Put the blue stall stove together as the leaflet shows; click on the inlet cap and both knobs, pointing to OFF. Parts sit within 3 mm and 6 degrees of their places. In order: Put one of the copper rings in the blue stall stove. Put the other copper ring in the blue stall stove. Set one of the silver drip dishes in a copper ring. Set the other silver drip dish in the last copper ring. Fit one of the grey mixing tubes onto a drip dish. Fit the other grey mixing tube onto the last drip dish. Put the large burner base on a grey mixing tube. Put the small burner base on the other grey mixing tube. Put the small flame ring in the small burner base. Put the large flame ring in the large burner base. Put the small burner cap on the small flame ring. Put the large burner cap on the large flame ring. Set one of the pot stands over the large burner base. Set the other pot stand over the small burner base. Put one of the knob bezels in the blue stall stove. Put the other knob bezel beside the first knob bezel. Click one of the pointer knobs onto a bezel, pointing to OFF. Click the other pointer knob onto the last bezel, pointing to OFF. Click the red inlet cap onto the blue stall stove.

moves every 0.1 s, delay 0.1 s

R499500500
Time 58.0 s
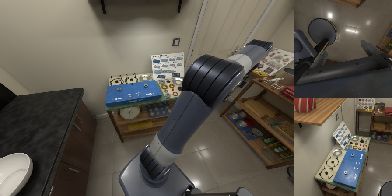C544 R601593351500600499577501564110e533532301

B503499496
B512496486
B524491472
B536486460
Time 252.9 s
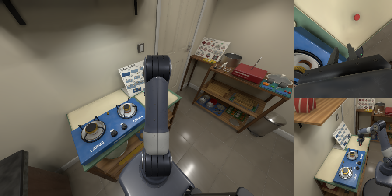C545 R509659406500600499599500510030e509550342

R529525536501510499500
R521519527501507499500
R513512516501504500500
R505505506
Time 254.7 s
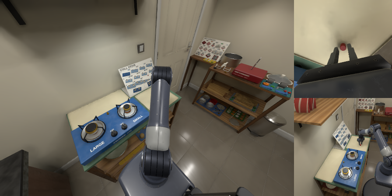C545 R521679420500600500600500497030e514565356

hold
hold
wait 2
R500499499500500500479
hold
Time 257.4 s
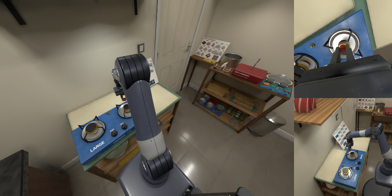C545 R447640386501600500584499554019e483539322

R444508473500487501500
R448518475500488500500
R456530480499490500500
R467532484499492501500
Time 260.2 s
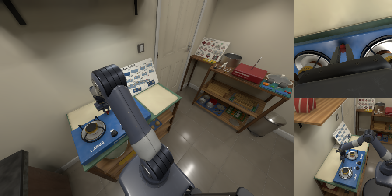C544 R418660373501600500570500572019e465549325

hold
R501502500
R501505500
R501507500
R501509500
R501509500
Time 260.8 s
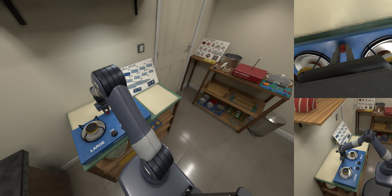C544 R418661373500600500570500572019e464550325

hold
R501507500
R501505500
R501502500
R501499500
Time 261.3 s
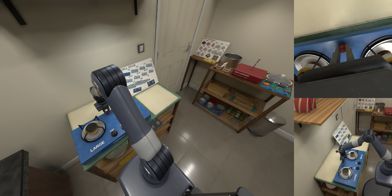C544 R418661373500600500570499572019e464549325

R501498500
hold
hold
R501498500500500500531
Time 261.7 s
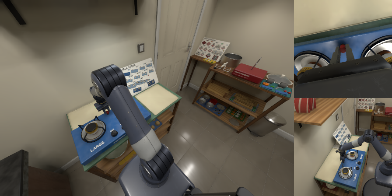C545 R418661373501600500570500572019e465549325

hold
hold
hold
hold
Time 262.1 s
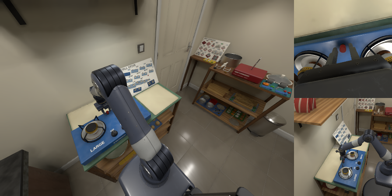C545 R418660373501600500570500572047e465549325

hold
R501494500
R501483500
R501470499
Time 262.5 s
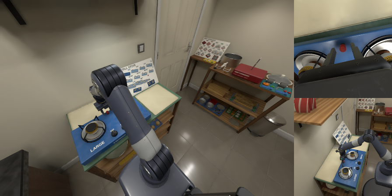C545 R418657373501600500570499572050e466548324

R502458498
R507453493
R516456484
R526462474
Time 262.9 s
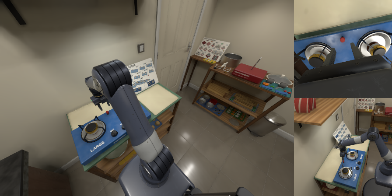C545 R421639369501600500570499572050e474540316

R533470467
R536475463
R537477462
R532481467
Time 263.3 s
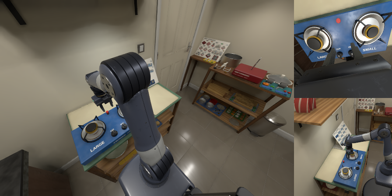C544 R436627354500600501570499572050e489530300

R523487477
R514493486
R506497494
hold
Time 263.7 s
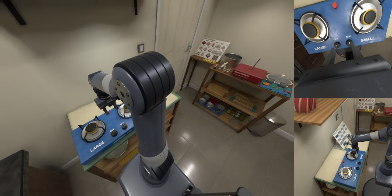C544 R442623348500600500570499572050e496527293

hold
hold
hold
hold
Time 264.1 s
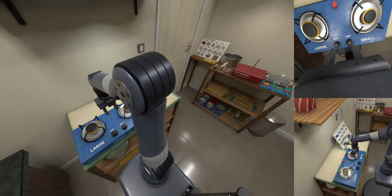C544 R442623348501600500570499572050e496527293

hold
hold
hold
hold
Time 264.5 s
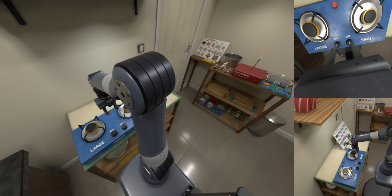C544 R442623348501600500570499572050e496527293

hold
